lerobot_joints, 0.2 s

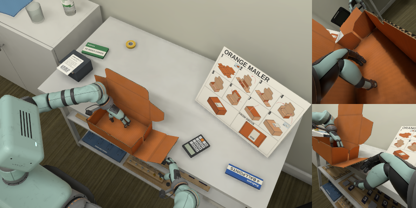R joints 0 38 12 112 111 -69 4, 424 -273 795, 2 68 -73, 91 28 29, 32, tips 13 17 105, 18 62 105, 3 62 105. L joints 57 28 -43 86 92 -79 -10, 522 12 765, 1 -1 -100, -15 99 -1, 54, tips 13 -5 105, 18 -72 106, 4 -73 105. Torso joints 177. Base. Camera 8 -496 1989, 47 29 -84, 52 -85 0
{"right_j1.pos": 0.1, "right_j2.pos": 37.8, "right_j3.pos": 12.2, "right_j4.pos": 111.6, "right_j5.pos": 110.8, "right_j6.pos": -69.1, "right_j7.pos": 4.2, "right_grip.pos": 40, "right_thumb_x.pos": 12.9, "right_thumb_y.pos": 17.1, "right_thumb_z.pos": 104.6, "right_index_x.pos": 17.6, "right_index_y.pos": 61.8, "right_index_z.pos": 105.3, "right_middle_x.pos": 3.5, "right_middle_y.pos": 62.1, "right_middle_z.pos": 105.3, "left_j1.pos": 57.2, "left_j2.pos": 28.5, "left_j3.pos": -42.5, "left_j4.pos": 85.7, "left_j5.pos": 92.1, "left_j6.pos": -79.4, "left_j7.pos": -10.0, "left_grip.pos": 67, "left_thumb_x.pos": 12.9, "left_thumb_y.pos": -5.5, "left_thumb_z.pos": 104.5, "left_index_x.pos": 17.7, "left_index_y.pos": -72.0, "left_index_z.pos": 105.6, "left_middle_x.pos": 3.8, "left_middle_y.pos": -72.5, "left_middle_z.pos": 105.1, "t1.pos": 177.3, "forward.pos": 0.0, "left.pos": 0.0, "turn_left.pos": 0.0}

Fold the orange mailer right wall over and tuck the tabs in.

{"right_j1.pos": 9.3, "right_j2.pos": 45.3, "right_j3.pos": 7.8, "right_j4.pos": 111.3, "right_j5.pos": 115.0, "right_j6.pos": -75.2, "right_j7.pos": 7.7, "right_grip.pos": 40, "right_thumb_x.pos": 12.9, "right_thumb_y.pos": 16.8, "right_thumb_z.pos": 104.6, "right_index_x.pos": 17.7, "right_index_y.pos": 61.8, "right_index_z.pos": 105.4, "right_middle_x.pos": 3.5, "right_middle_y.pos": 61.8, "right_middle_z.pos": 105.4, "left_j1.pos": 56.9, "left_j2.pos": 28.1, "left_j3.pos": -42.8, "left_j4.pos": 84.8, "left_j5.pos": 91.7, "left_j6.pos": -79.1, "left_j7.pos": -10.8, "left_grip.pos": 65, "left_thumb_x.pos": 11.9, "left_thumb_y.pos": -9.3, "left_thumb_z.pos": 104.5, "left_index_x.pos": 18.6, "left_index_y.pos": -73.7, "left_index_z.pos": 105.7, "left_middle_x.pos": 3.3, "left_middle_y.pos": -74.5, "left_middle_z.pos": 105.8, "t1.pos": 176.8, "forward.pos": -0.1, "left.pos": -0.1, "turn_left.pos": 0.0}
